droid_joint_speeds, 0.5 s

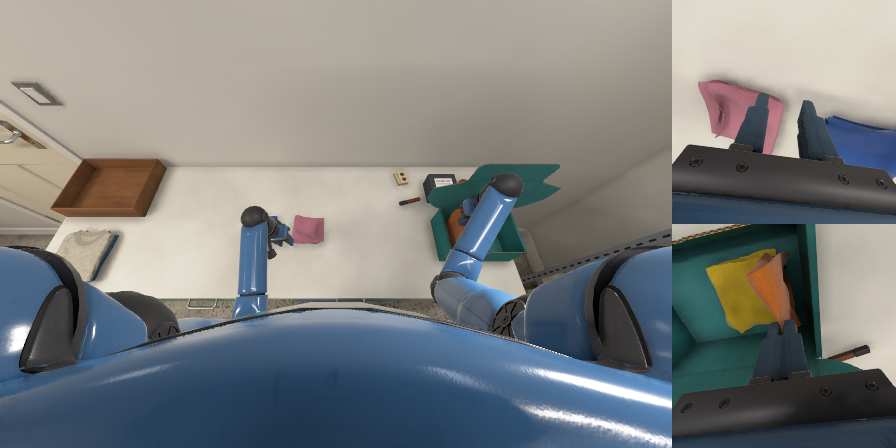R joints 33 17 96 1 -110 -32, 469 -460 157, 5 -1 -100, 0 100 -1, 4. L joints 4 -4 105 12 -98 -2, 424 193 73, 7 -21 -98, 1 98 -21, 34. Torso joints 786. Base. Head 0 63. Camera 94 0 872, 46 0 -89, 0 -100 0

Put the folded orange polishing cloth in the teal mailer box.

[0.03, 0.02, -0.16, 0.08, 0.06, 0.00, 0.94, 0.00, 0.00, 0.00, 0.00, 0.00, 0.00, 0.64, 0.000, 0.000, 0.000, 0.000, 0.00, 0.00]
